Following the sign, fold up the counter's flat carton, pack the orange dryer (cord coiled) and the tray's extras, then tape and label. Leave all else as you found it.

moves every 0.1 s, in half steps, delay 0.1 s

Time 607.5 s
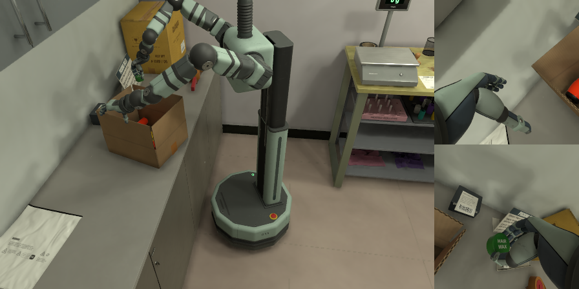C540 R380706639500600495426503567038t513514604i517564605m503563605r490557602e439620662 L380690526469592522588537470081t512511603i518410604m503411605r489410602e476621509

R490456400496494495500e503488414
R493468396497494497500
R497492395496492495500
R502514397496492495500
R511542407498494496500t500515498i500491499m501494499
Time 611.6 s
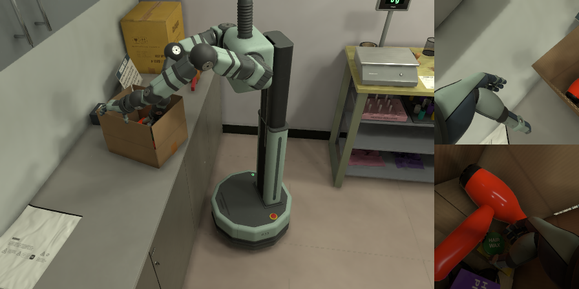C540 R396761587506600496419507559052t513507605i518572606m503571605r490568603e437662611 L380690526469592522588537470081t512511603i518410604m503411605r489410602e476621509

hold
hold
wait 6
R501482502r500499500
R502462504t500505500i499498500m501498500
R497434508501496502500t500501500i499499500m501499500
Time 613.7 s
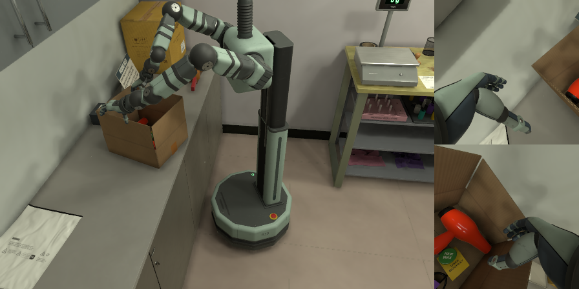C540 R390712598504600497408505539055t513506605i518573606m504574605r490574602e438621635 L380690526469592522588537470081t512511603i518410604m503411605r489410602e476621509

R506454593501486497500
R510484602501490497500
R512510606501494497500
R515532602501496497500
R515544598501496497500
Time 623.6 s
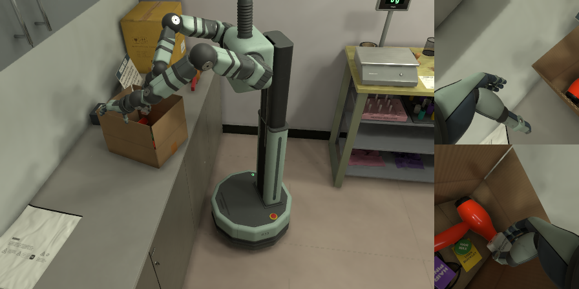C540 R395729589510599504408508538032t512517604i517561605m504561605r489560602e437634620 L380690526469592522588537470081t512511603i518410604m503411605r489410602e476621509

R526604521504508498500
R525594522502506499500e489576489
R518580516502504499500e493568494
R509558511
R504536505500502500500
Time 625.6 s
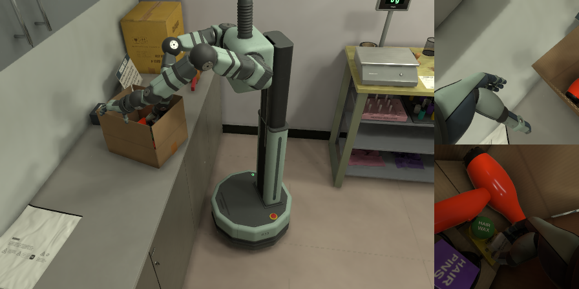C540 R401760594512599506411508545033t513516605i517562605m504561605r489560602e434657615 L380690526469592522588537470081t512511603i518410604m503411605r489410602e476621509

Ri500501500m500501500r500502500
Rt500499500i500501500m500502500
Rt500497500i500504500m500504500r500504500
Rt500493500i500507500m500507500r500509500
Rt500494500
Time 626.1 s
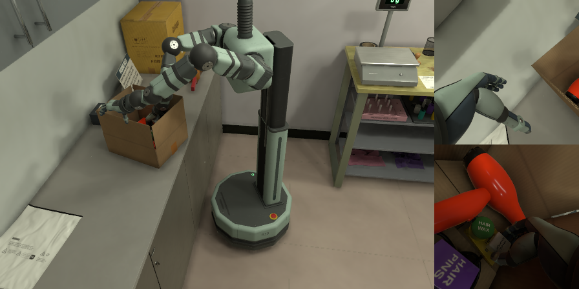C540 R401760594512599506411508545039t513513605i517565606m504565605r489563602e434657615 L380690526469592522588537470081t512511603i518410604m503411605r489410602e476621509

Rt500497500
hold
hold
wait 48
R502482504 L500498504
R502460504 L493498505
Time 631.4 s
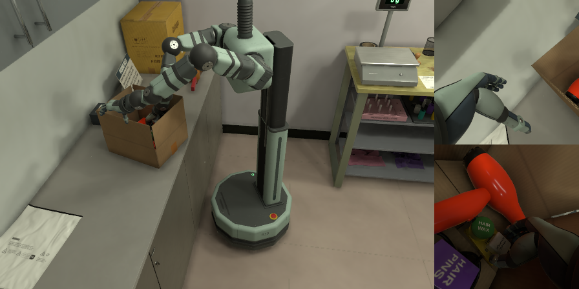C540 R401759594512599506411508545048t513509605i517570606m504569605r489570602e434656616 L379690526469592522588537470081t512511603i518410604m503411605r489410602e476621509

R499430503 L483498507
R495408504 L473498509
R492392506 L465498510
R491388504 L463498509
R491386504 L461498510
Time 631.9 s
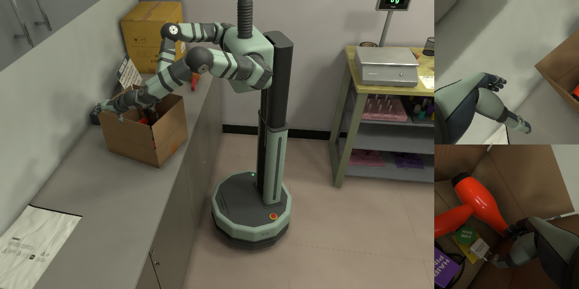C540 R399739595512599506411508545048t513509605i517570606m504569605r489570602e435642619 L373690527469592522588537470081t512511603i518410604m503411605r489410602e473624510

R491388504 L461498510
R493390503 L463498511
R499394498498498501500e535430511 L468496516
R522412484495486504500 L474492526501500502500
R546436470494472507500 L484486539502502506500
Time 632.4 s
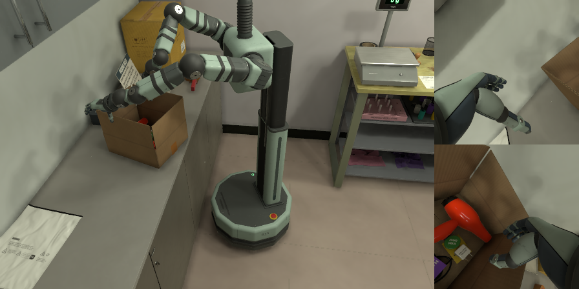C540 R397711594511599505410508543048t513509605i517570606m504569605r489570602e441622625 L363690530469592522588537470081t512511603i518410604m503411605r489410602e466632514

R560448462493464509500 L492484542500502506500
R562450461492462512500 L496484543500502504500
R561450459491462510500 L499486539500502504500
R560452457491464510500 L500486537500500504500
R560452457491464510500 L500484537497500503500
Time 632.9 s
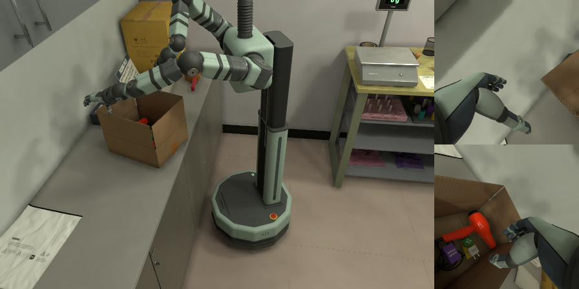C540 R412697584501600500401501512048t513509605i517570606m504569605r489570602e451608630 L360687540466591524586541468081t512511603i518410604m503411605r489410602e464631519

R563452458491464510500 L498482538
R563450458491464510500 L496482541498502501500
R561450459491464510500e516482522 L493478544
R561452459491464510500e509486522 L488474549500504500500
R561452459491464510500e515486520 L481472553499506498500
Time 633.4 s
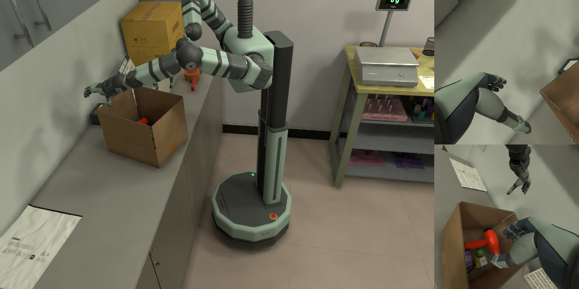C540 R427684572493599491402491480048t513509605i517570606m504569605r489570602e459600634 L358682550465591523585541467081t512511603i518410604m503411605r489410602e463629525

R561452459493464509500 L474468561500508496500
R557452461493464509500 L471464564500510496500
R544464471494472507500 L475468554500508496500
R531476481495482504500 L481478538500506496500
R522482486495488504500 L483480531501506497500
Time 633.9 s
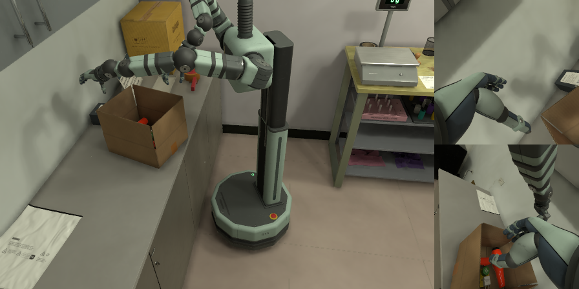C540 R440674563489598483413482454048t513509605i517570606m504569605r489570602e464596639 L351674564470592525584538461081t512511603i518410604m503411605r489410602e457636535

R519486488497490503500 L489486524502504499500
hold
L505494502
R504498500 L508494499500500500500
hold
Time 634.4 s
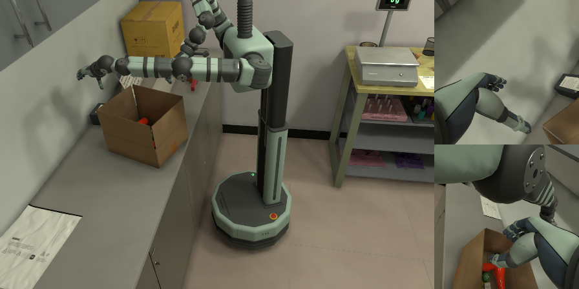C540 R443672561488597481416480449048t513509605i517570606m504569605r489570602e466595640 L348672568472592526583537459081t512511603i518410604m503411605r489410602e454648542

hold
hold
hold
L507500501
R502500499
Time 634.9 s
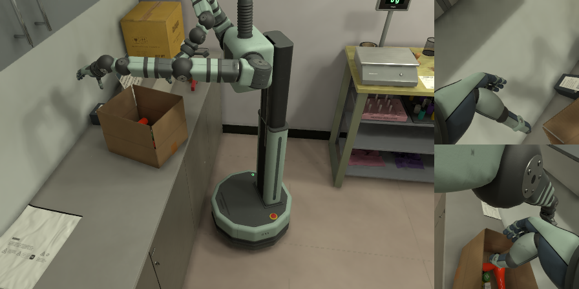C540 R443671560488597481416480449048t513509605i517570606m504569605r489570602e466595640 L348672568472592527583537459081t512511603i518410604m503411605r489410602e453649543

R504500498
hold
hold
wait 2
B499502497
B496510484
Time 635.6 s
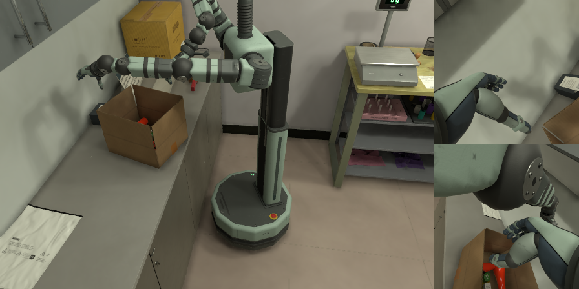C540 R443672560488597481416480449048t513509605i517570606m504569605r489570602e466595640 L348672568472592527583537459081t512511603i518410604m503411605r489410602e453650544

B492523466
B489534450
B487540442
B487538444
B489531454
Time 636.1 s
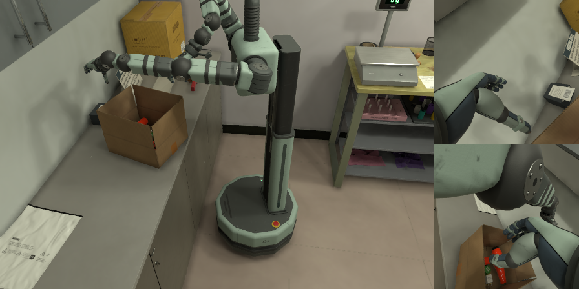C540 R446671561485597483410480462048t513509605i517570606m504569605r489570602e478595636 L353672583476592530576537447081t512511603i518410604m503411605r489410602e453650543

B494519472
hold
hold
hold
hold
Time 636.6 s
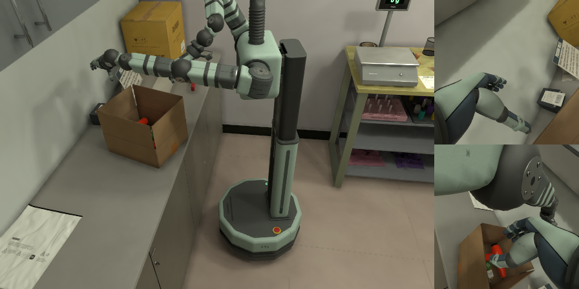C540 R446672561485597483407480469048t513509605i517570606m504569605r489570602e486595634 L356673589479592532573537442081t512511603i518410604m503411605r489410602e453650543

hold
hold
hold
hold
hold
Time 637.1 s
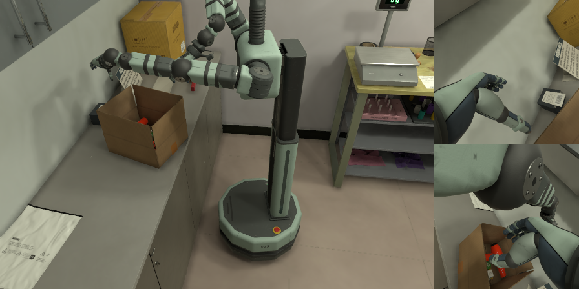C540 R447671560484597484407480469048t513509605i517570606m504569605r489570602e486595633 L356672588479592532573537442081t512511603i518410604m503411605r489410602e453650542

hold
hold
hold
R504502498 L510500498
R502512499e496514500 L508512499e500516500
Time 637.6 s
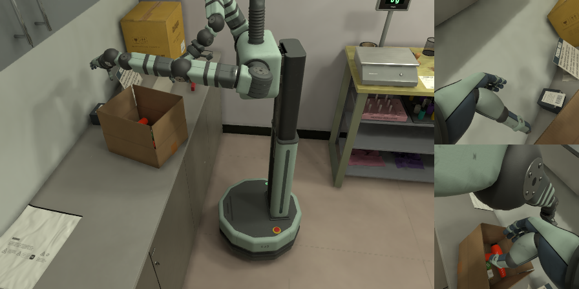C540 R447672561484597484407480469048t513509605i517570606m504569605r489570602e486595633 L356672589479592532573537442081t512511603i518410604m503411605r489410602e453650542

R503528501e496532502 L506528500e499536503
R503544501e496546500 L507546501e500548500
R503552501e492550497 L506552500e500544494
R503550501e494548496 L507550497e500544496
R503546501e496546500 L507546497e499546498
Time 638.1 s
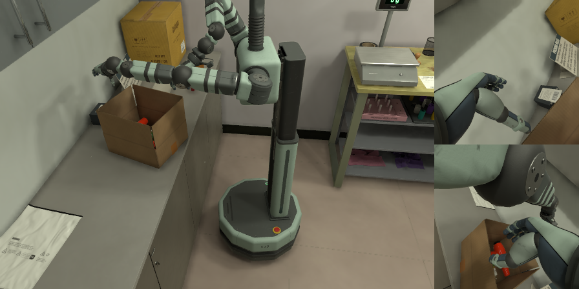C540 R447682561484597484407480469048t513509605i517570606m504569605r489570602e485603633 L356682589479592532573537442081t512511603i518410604m503411605r489410602e453657542

R504542498e497546499 L508542499e500546500
R502542499e496546500 L509540501e501546502
R503542501e496546502 L506540500e501546502
R503536501e500544504 L506536500e500550506
R503520501e501534508 L508522499e500542506
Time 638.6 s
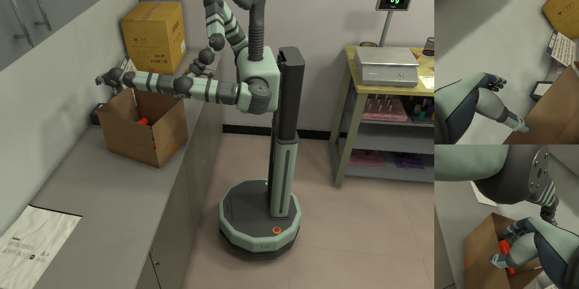C540 R447693561484597484407480469048t513509605i517570606m504569605r489570602e485614632 L356693589479592532573537442081t512511603i518410604m503411605r489410602e453668542

Le500524504
hold
hold
hold
hold
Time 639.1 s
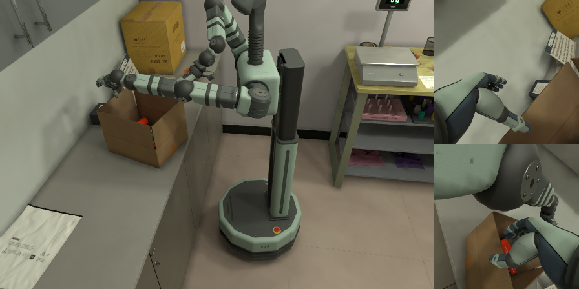C540 R447695561484597484407480469048t513509605i517570606m504569605r489570602e486618634 L356695589479592532573537442081t512511603i518410604m503411605r489410602e453673542

hold
hold
hold
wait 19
R504524498500502500500t500504500i500498500m500497500r500497500 L511524506500502500500e500480485
R503550497500504500500t500507500i500494500m500494500r500494500 L515550511e500472474
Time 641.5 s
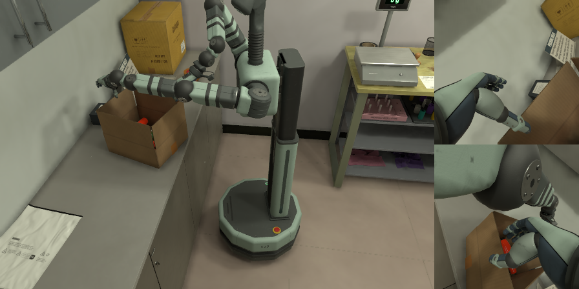C540 R447695561484597483407480469048t513509605i517570606m504569605r489570602e486618634 L356695589479592532572537442081t512511603i518410604m503411605r489410602e453673542

R487566490t500510500i500491500m500491500r500491500 L521570513501502502500e499480477
R468568485501502502500t500512500i500489500m500489500r500489500 L524580511501502502500
R450560484t500511500i500489500m500489500r500489500 L526576511500502500500
R439550489t500501500i500498500m500499500r500494500 L532566508
R436532507498502501500t500505499i500495499m500498500r500494500 L547538493494502496500
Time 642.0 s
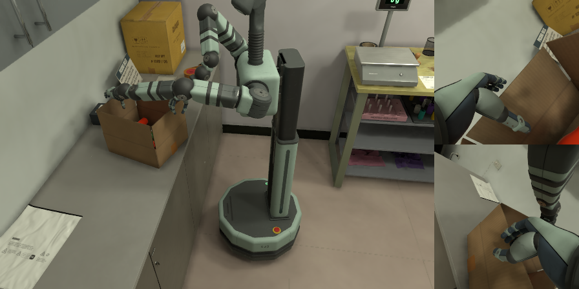C540 R437712557484597484407480471020t513523605i517556606m504556605r489555602e475627623 L361716592479592533571537440081t512511603i518410604m503411605r489410602e453667537

R437520526500506500500t500501500i500497500m500498500r500498500 L563512474489502489500
R441520536501510502500t500504500i500495500m500495500r500498500 L566500461483502481500i500502501
R446528536503512501500t500501500i500499500m500499500 L562504461477504475500
R450542536503514501500t500507498i500496499m500498499 L551508461476504473500i500504502
R455554536503516501500t501513496i500493498m500496499 L545514464477504475500i500506502
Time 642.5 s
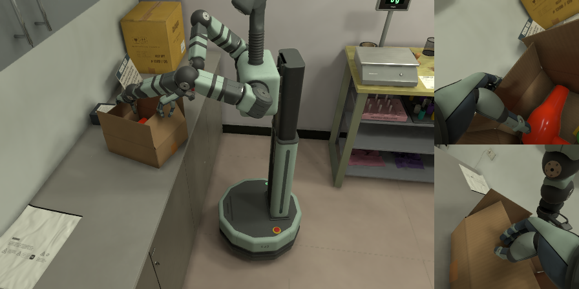C540 R423718563482597486405479477015t513526604i517553605m504554605r490551602e469632626 L375718585493598520574519435081t512511603i518407603m503411605r489410602e458653533

R465564536503518501500t501514496i500492498m500495499 L538520467481504480500i499506502
R478572535504520498500t501509497m500497499 L533526469485502485500i499506502
R493574531504520498500t499492503i500504502m500501501 L530536468492500490500i499507502
R506572526503518501500r500502501e472550470 L529550466
R511550517503512501500t499491503i500504501r500502501e482538477 L524564464i499507502m500503501
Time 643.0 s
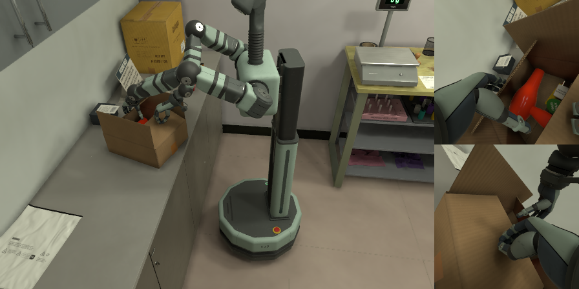C540 R416735572480598492403479492003t513534603i517548605m504550604r490551602e463641621 L384724576506599508574501433081t512511603i518410604m503409605r489410602e460649533

R510528509502506499500m500501501 L519572464499500498500
Rt499494501 L512570471m500503501
Rt498493502 L506556478
R505504502t498491502 L502536490i500498500m499505501
Rt497490502r500499500 Li500496499
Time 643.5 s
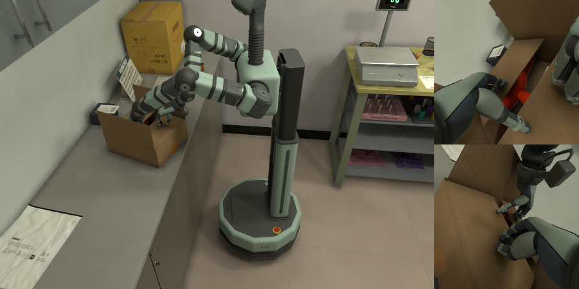C540 R417740574479598494402479496007t514532603i517551605m504552606r490553602e460646618 L387739569507599508574501432081t513511603i517416605m504408605r489410602e458653529

Rt497490502 L502506499i500496499
Lm499505501
Rt497491502
Rt498493501m500499499r500499500 Lm499505501
R502484506499496498500t499501501i500496500m500496500r500496500
R499460513499490498500t500502500i500499500m500499500 Lm498504501
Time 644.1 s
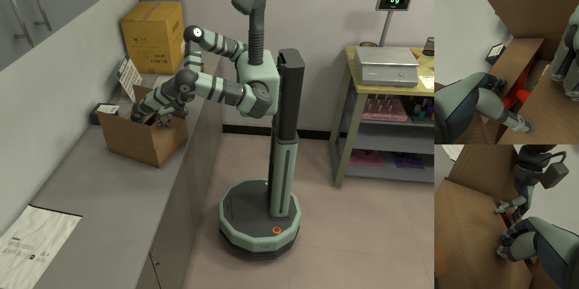C540 R417740574479598494402479496011t513528604i517551605m504551605r490551602e460646618 L387740569507599508574501433081t513510603i517411604m504411605r489410602e457654528

R494428522499484498500t501509498i500496499m500498500
R491406530501478497500t502515495i500493497m500496498
R488394533501476497500t500502500i500498500m500498500 Lm499502501
R487394531501474497500t500499500 Lm500501501
R488398533500474496500t500498500m500501500 Lm500501500
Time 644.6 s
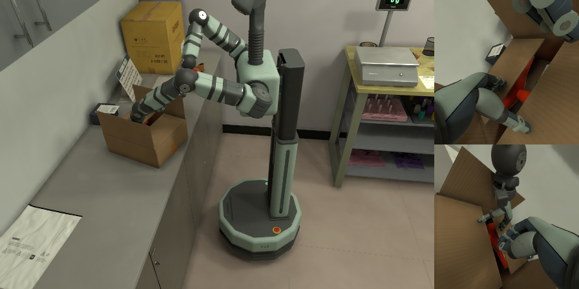C540 R414719581482598491404481479000t513535603i517546604m504547605r490548602e467634636 L387740569507599508574500433081t513511603i517411604m502412606r489410602e457654528

R488406538500476496500t500497501m499500500
R484432546505474491500t500502500i500498500m500499500e526498578 Lt500499500m501500500
R486462554513472486500t501507498i500495498m500497499e512510560
R486486560516472480500t500498501i500501500m500501500 Lm501500500
R485494563517472480500m500501500
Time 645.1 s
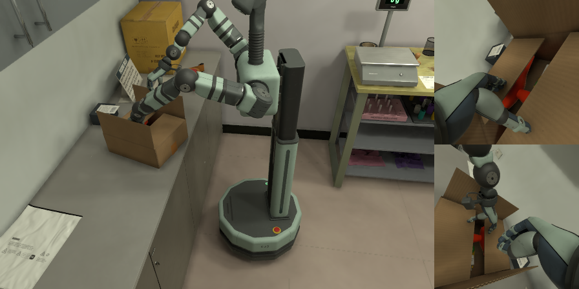C540 R411701592493600494411491456000t513536603i517545605m503546604r490548602e476630658 L387740569507599508574500433081t513511603i517411604m503412606r489410602e457654528

R486496565517472480500i500502501 Lm501499500
R489496566518472481500 Lt500498500
R489496566518474481500
R488496564517474480500 Lt500497501m500498500
R488504559516474480500 Lt500497501
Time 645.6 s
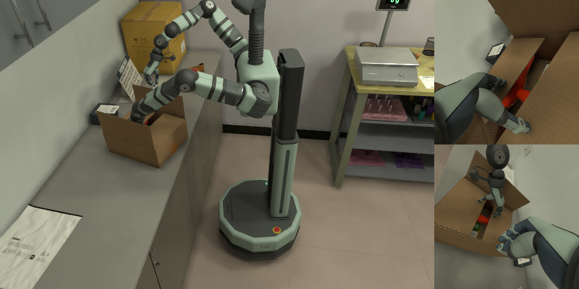C540 R407700612512599511426516434004t513531605i517547606m503547605r490548602e476631662 L387740569507599508574500433081t513510603i517411604m503411606r489410602e457654528

R489514552515476483500 Lt500496501
R490532528511482489500 Lt500495501
R490548498507492495500 Lt500495501
R485546465502500499500
R476530438500504500500 Lt500498500m501498499
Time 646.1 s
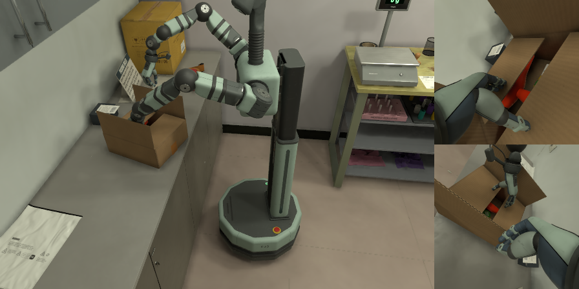C540 R404708618518596521437528427004t513531605i517547606m503547605r490548602e472633658 L387740569507599508574500433081t513508603i517411604m503411606r489410602e457654528

R471528425500504500500
R470540428500506500500
R471554436493506505500m500504502
R472566444488506512500m500505503
R472572460485506515500m500505503
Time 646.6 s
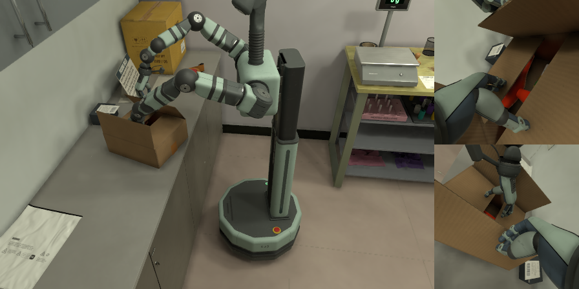C540 R396717600516597517433523430002t513531605i517547606m503544604r490548602e462640646 L387740569507599508574500433081t513507603i517411604m504410604r489410602e457654529

R470574469482506519500m500505502 Lm499500501
R473580481481506521500e471564529
R481586491479506522500m500505502
R491570499484506518500
R497544503i501504501
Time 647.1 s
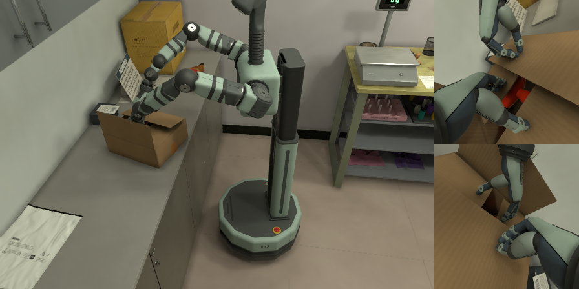C540 R390737594500600500427500431002t513531605i517545605m504548605r490548602e455654651 L387740569507599508574500433081t513508603i517411604m504410605r489410602e457654528

R501520502497502503500i501504501m499503501
R503510501i500501500
Rt499501500 Lt500501500
Rt499501500m499500500
Ri500499500m500499500
Lt500499500
Rm501499500
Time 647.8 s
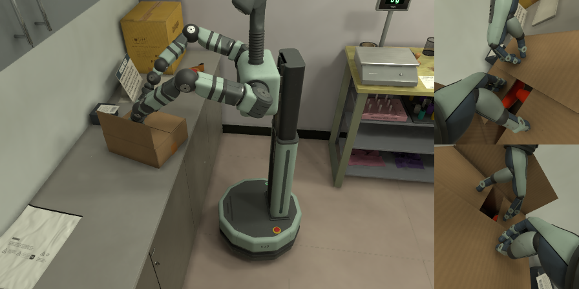C540 R389739594497600497427496432005t513531605i518547605m503549606r490548602e455657654 L387740569507599508574500433081t513508603i517411604m503410605r489410602e457654528

Rm501499500 Lt500498500
Rm500498499
Rt498501499 Lm500501500
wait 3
Rt498502500 L500498500
R501510502 L503478497500504500500
R501512502 L504450490498508501500t500502501
R501514502 L506422484497510503500t500504500
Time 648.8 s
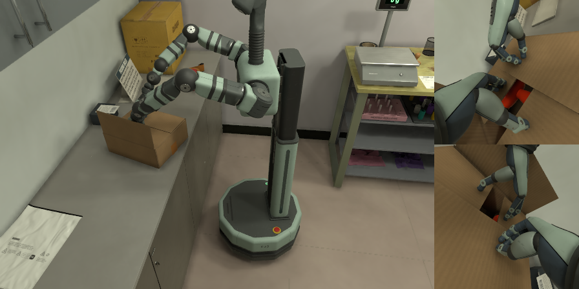C540 R389739594497600497427496432004t513531604i518547605m503547605r490548602e455657654 L387738569507599508573500432081t513506603i517411604m503410605r489410602e458653528

L509402481497512503500
L510396478499512503500
L510396476499512503500
L508402473497512503500
Rt498503500 L504412464496514502500
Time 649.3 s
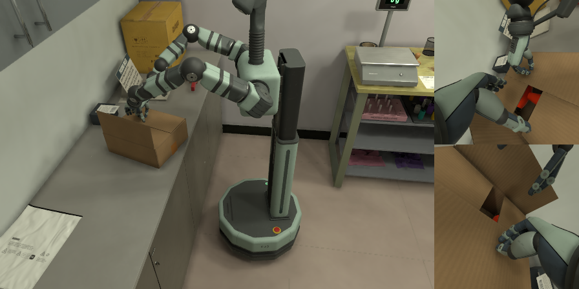C540 R389739594497600497427496432004t513531605i518547605m503547605r490548602e455657653 L390715563505600505566501425081t513510603i517411604m503411605r489410602e465640524

L495438441496516502500
L487468417497518503500
Rt498502499 L480490402500518504500
L479496398500518504500
L481508404497516503500
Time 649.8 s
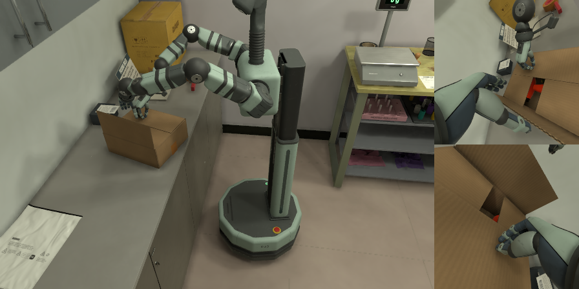C540 R389739594497600497427496432003t513531605i518547605m503547605r490548602e454657653 L388700544502600502553501415081t513510603i517411604m503411605r489410602e467641512

L486520419497516503500
L495548457
Rt498504499 L505568496
L519554535500504500500
L530526561500508500500
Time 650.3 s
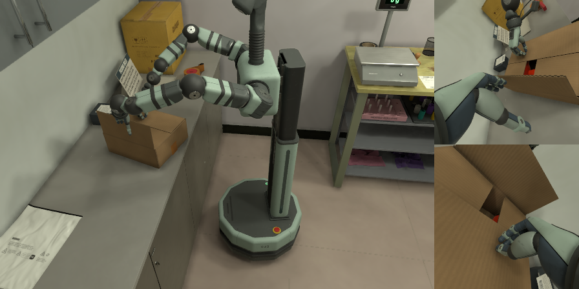C540 R389739593497600498427496432004t512530605i518547605m503547605r490548602e455657653 L386709530500600500546500411081t513510603i517411604m503411605r489410602e464648506

Rt499505498 L537512573498518501500
L543518575499526498500
L547530569499532498500i503498499
L548542562500532500500i504496499
Rt499505499 L548556552500532500500
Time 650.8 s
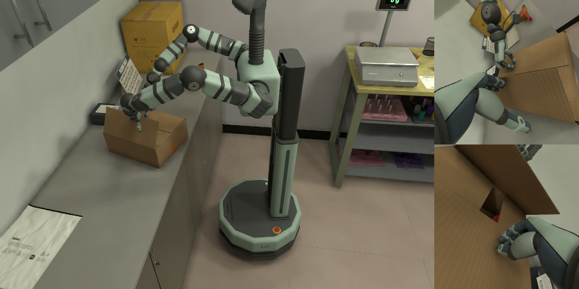C540 R389739593498600498427497432004t512530604i518547605m503547605r490548602e455657653 L395716547500600500531500405081t513510603i514413605m503411605r489410602e465643514

Rt499506499 L548566541501530497500i505495498
L544572527501530497500i505496499
L540576513500528500500i505498499
L534570503499522498500i503498499m501499500
L528556499499518498500i499500500
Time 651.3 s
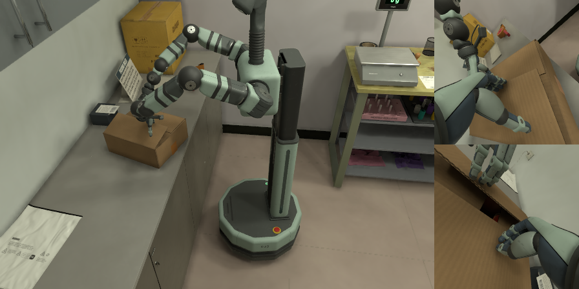C540 R389739594497600497427496432003t513532605i518547605m503547605r490548602e455657653 L406731556499600501505501400081t513510603i519410604m502411605r489410602e461647519

L514532498i498501500
L506514498i498502501m502501500
hold
hold
Lm502502501
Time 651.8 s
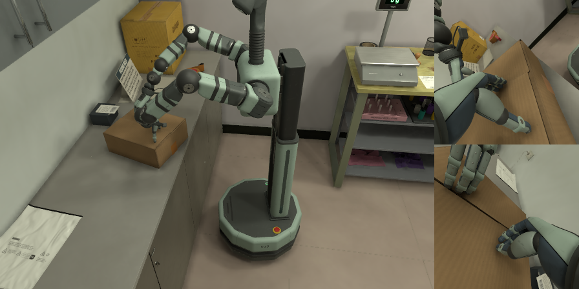C540 R389739594497600497427496432003t513532605i518547605m503547605r490548602e455657653 L409738556500600501497501400081t513510603i518411604m503409605r489410602e459650520

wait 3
Lm500502501
hold
Rt499504499
Lm500502501
hold
hold
Rt499504498 Lm500503500
L502504504
L510504520500500500500
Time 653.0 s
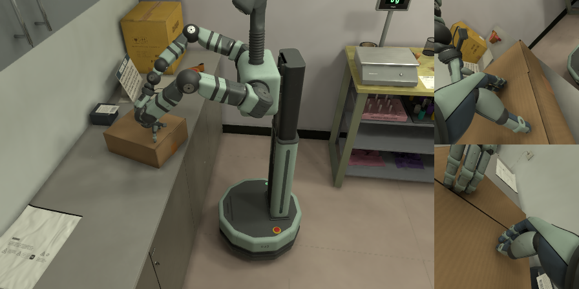C540 R389739594497600497427496432003t513531604i518547605m503547605r490548602e454657653 L410738556500600501497501400081t513510603i518411604m504410605r489410602e459651520

L521502535502500499500m500502500
L529502549504502498500
Rt499502500 L529506549504502500500m500499500e501496513
Rt499501501i500502501 L519512535506500500500m500498500e497506503
Rt499500501i500503501m501501501 L508514514t502496502
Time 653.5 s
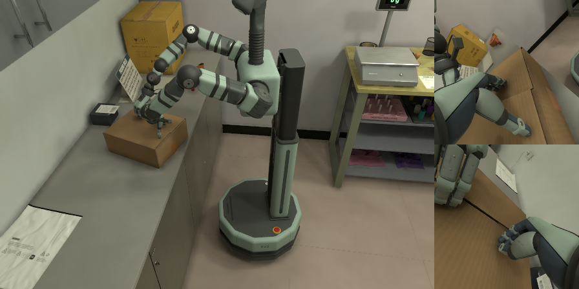C540 R389740593497600497427496432000t512534603i518545605m503546605r490548602e454657653 L415739565499600503496503400081t511514602i518411604m504412605r489410602e460648524

Lt502495502m500498500
Rt500498500 Lt503494502
Rt500497501i500503500m500501500 Lt503493502m500497500
hold
R502504504t500494501i500505500m499503500r500502500 Lt504492503m500496500
R502482506t501489501i500506500m499506500r500505500 Lt504491503
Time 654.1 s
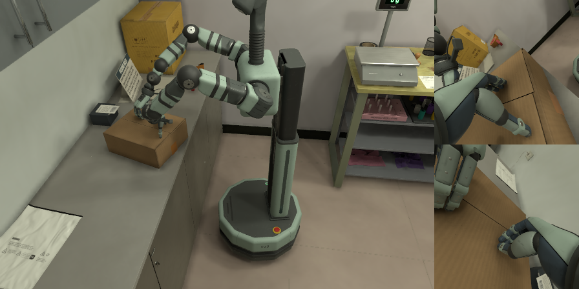C540 R389740593497600497427496432000t512535604i518548605m504547605r490548602e454658653 L415739566499600505497505400081t511514602i518411604m504412605r489410602e460648524

R507462517t501483501i500508500m500509500r500509500 Lm499497500
R516454543497504497500t501485500i500509500m500510500r500510500 Lt503490503
R527470573494508496500t500489500i500510500m500511500r500511500 L505510502502500499500
R530492596490512498500t500491500i500511500m500511500r500511500 Lt503489503
R528510603487514501500t500492500i500509500m500510500r500510500 Lt503489503
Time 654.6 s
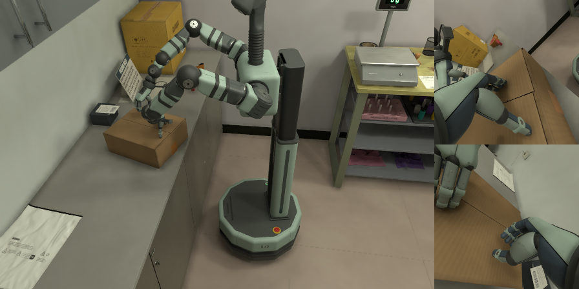C540 R392733602499600496425496434029t513518604i518559605m503559605r490559602e459652661 L415739566499600504496504400081t512513602i518411604m503409605r489410602e460648524

R528524603486514504500i500506500 Lt503488503
R528534603486514508500t500497500e551542596 Lm499500500
R527538601485512511500 Lm500501500
R528544599485512511500
R530546596488512512500 Lt503488503
